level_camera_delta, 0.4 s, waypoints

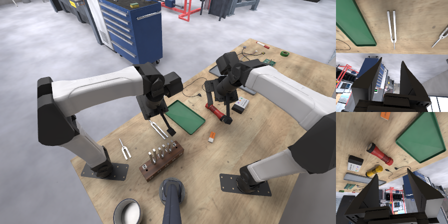R 229 483 422, -2 88 47, -99 4 -11, 75. L -56 483 354, -17 88 45, -91 4 -42, 50. Camera 1459, 0 79 62, 100 0 0

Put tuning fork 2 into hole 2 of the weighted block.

R500500500500500500500 L491592549496468500500
